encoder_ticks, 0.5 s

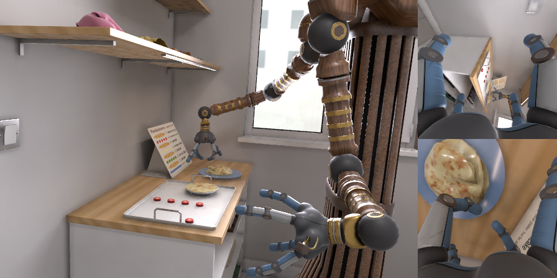R joints 70 65 -104 76 71 -75 42, 626 -539 69, -7 4 -100, 87 -49 -8, 38, tips 0 -29 163, 146 0 158, 0 28 162, -146 0 158. L joints 25 -14 64 96 88 -107 131, 239 560 143, 92 -31 -25, 39 62 68, 195, tips 0 110 179, 110 0 179, 0 -110 179, -110 0 179. Torso joints 518. Base. Camera 213 1417 512, 20 -97 -16, -98 -21 5
2840,2786,864,2918,2850,1195,2527,38,0,-29,163,146,0,158,0,28,162,-146,0,158,2338,1884,2776,3140,3045,835,3536,195,0,110,179,110,0,179,0,-110,179,-110,0,179,518,0,0,2048

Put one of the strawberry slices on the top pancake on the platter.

2841,2789,869,2921,2853,1190,2527,40,0,-30,163,145,0,158,0,29,162,-145,0,158,2338,1884,2776,3141,3045,836,3537,195,0,110,179,110,0,179,0,-110,179,-110,0,179,518,0,0,2048
